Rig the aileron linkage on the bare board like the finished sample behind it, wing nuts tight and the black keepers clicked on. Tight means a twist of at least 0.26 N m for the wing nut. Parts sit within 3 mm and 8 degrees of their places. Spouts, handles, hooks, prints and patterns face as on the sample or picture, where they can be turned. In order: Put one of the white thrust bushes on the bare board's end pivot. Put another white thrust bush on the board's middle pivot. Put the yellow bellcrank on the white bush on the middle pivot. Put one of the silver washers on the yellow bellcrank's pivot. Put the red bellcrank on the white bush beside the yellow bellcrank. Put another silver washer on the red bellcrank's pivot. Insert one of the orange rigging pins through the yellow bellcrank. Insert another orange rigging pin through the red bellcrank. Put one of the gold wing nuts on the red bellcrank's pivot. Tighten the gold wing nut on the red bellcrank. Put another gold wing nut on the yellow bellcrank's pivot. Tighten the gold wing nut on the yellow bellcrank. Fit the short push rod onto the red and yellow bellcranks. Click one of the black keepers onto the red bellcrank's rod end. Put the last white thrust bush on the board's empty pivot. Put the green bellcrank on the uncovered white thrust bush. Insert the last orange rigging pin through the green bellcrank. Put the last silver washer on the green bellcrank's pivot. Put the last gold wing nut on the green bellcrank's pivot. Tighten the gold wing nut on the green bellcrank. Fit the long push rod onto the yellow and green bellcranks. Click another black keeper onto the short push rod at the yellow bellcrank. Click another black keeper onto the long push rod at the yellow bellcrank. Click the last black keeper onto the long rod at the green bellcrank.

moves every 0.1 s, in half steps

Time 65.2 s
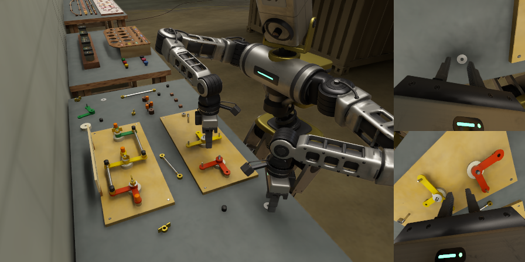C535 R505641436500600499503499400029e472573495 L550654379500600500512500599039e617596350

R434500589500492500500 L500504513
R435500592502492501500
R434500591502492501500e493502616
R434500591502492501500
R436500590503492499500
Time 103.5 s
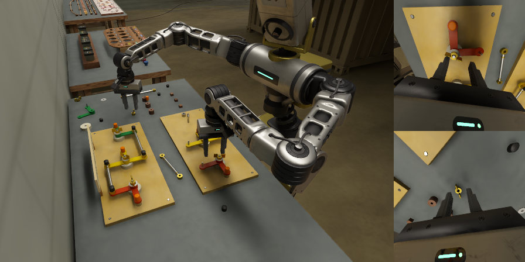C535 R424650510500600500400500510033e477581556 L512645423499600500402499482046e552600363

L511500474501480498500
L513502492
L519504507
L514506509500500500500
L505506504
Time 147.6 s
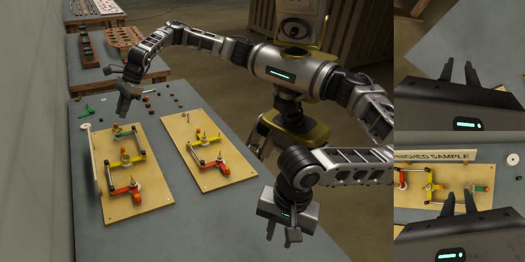C535 R429625451463588471438500578022e473576535 L546635336500600500410500543028e613592358

R501500498 B500500570
L501502498 B500500575
B500500578
L502500501 B500500581
B500500582
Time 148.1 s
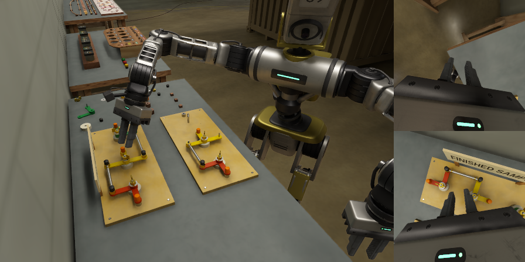C535 R444625407473588462419500558022e462576500 L588635330500600500401500517028e647593370

B500500583
B500500582
B500500581
B500500578
B500500575
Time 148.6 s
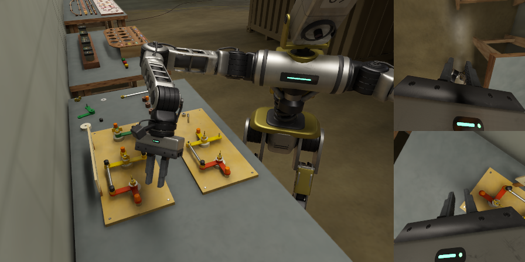C535 R473625367485588455405500531022e463576461 L634635336500600500401500486028e678593392

B500500570
B500500565
B500500558
B500500551
L498500499 B500500544
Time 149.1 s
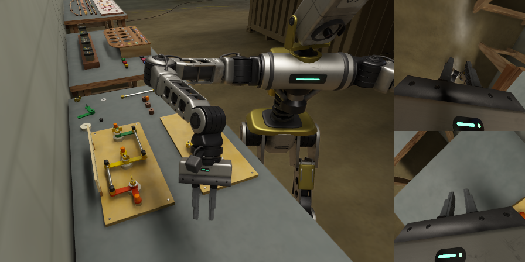C535 R503625343496588453400500508022e471576433 L667635351500600500407500464028e697593415

R497500501 B500500536
L499500497 B500500527
B500500518
R497500501 L496500499 B500500509
B496500502
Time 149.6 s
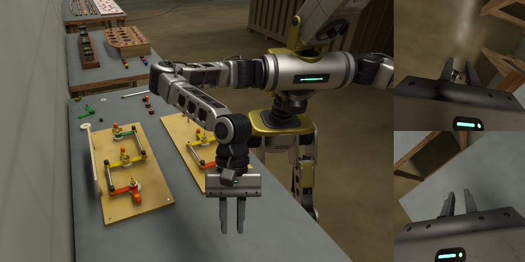C535 R516625336500588453400500499022e476576422 L678635358500600500411500455028e702593425

B488500499
B478500499
B467500500
B457500501
B449500501
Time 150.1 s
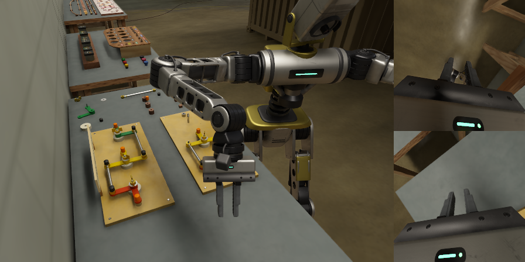C535 R515625350500588453400500499022e475576436 L677635371500600500410500455028e701593438

B442500500
B437500500
B434500500
B432500500
B432500500
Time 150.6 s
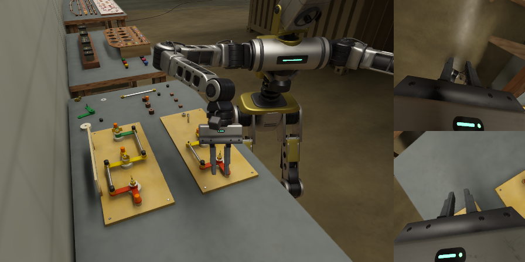C535 R513625380500588453400500499022e472576470 L675635401500600500411500455028e699593472

B434500501
B438500501
B443500500
L501500498 B449500500
B457500500
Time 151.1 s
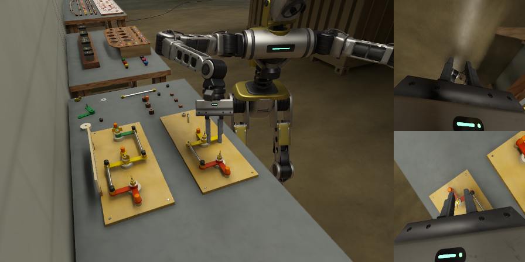C535 R510625416501588453400500499022e470576502 L673635438500600500411500455028e697593504

B467500500
B478500500
B488500500
B497500498
B500500490
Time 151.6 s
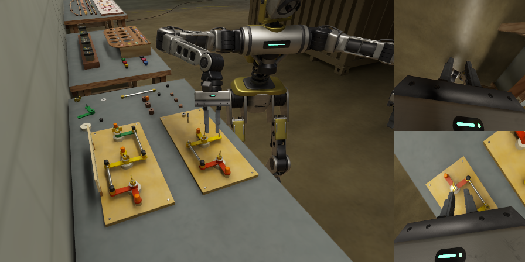C535 R509625427500588453400500499022e469576513 L672635448500600500411500455028e696592515

B501500479
R497500501 B500500467
L497500501 B500500456
R497500501 L498500499 B499500447
L498500499 B499500439
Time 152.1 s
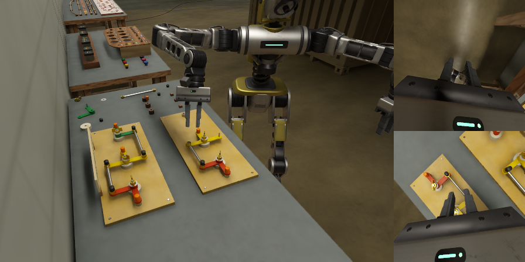C535 R491625438494588453401500512022e463576528 L654635437500600500405500468028e687593500

B499500432
R500500500500502500500 L498500499 B500500427
B500500423
R499500502 B500500421
B500500420
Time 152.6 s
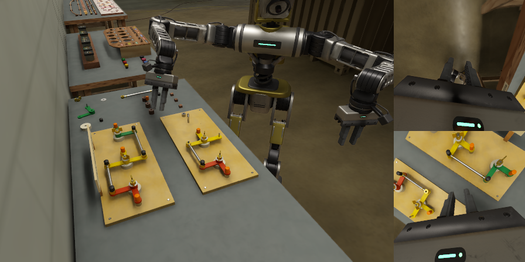C535 R461625464483588456407500537022e455576563 L619635424500600500400500491028e663593475

B500500421
B500500424
B500500430
B500500436
R501500498 B500500443
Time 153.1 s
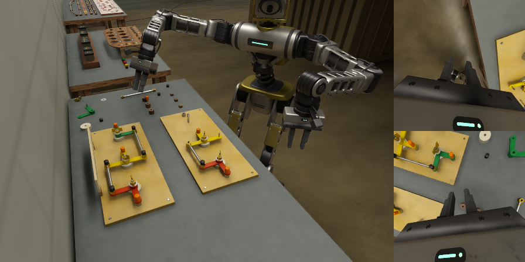C535 R434625506470588463422500563022e457576598 L573635420500600500402500522028e634593457

B500500451
B500500461
R501500498 L503500499 B500500472
B500500484
R501500496500498500500 L504500499 B502500494
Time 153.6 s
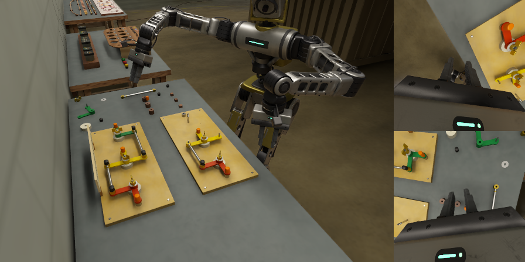C535 R427625526466588468431500572022e462576614 L553635422500600500406500534028e618592451

B511500500
B525500501
B540500500
B551500500
B558500500
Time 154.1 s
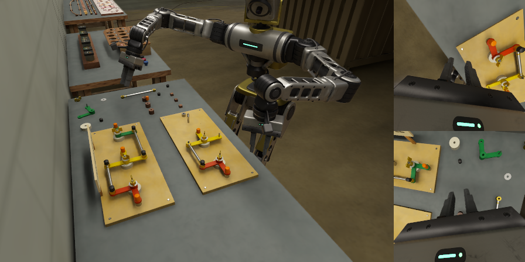C535 R416625515466588467430500572022e452576603 L544635411500600500406500534028e609593440

B558500500
B553500500
B543500500
B529500500
B513500500
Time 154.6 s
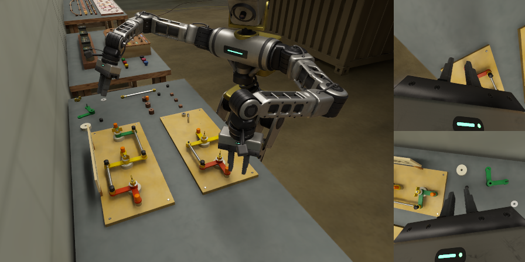C535 R399625495466588467430500572022e434576584 L526635392500600500406500534028e591593421

hold
hold
hold
hold
hold
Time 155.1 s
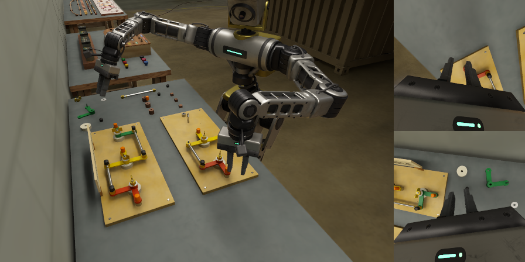C535 R399625495466588467430500572022e434576584 L526635392500600500406500534028e591593421

L500500500
hold
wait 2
R490530492
R474560482500502500536
R453574466500504500500
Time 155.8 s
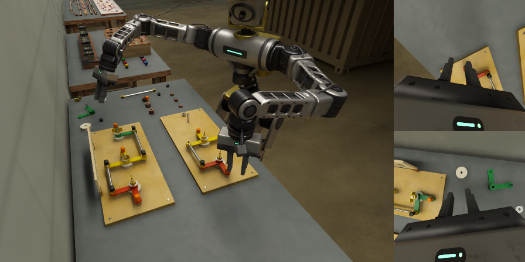C535 R395633493466588468431500573043e433578581 L526635392500600500406500534028e591593421

R438572454500506500500
R431574450500506500500
R434570453
R455550467499502502500
R476526483499502502500
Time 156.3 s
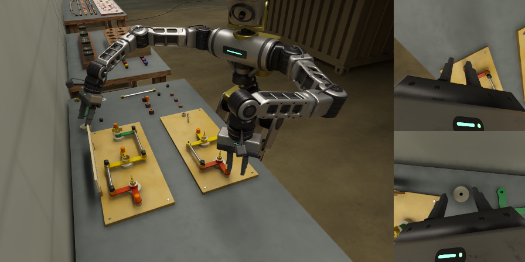C535 R380650482465588469434500575058e432586562 L526635392500600500406500534028e591593421

hold
hold
R500500500
hold
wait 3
R501512503
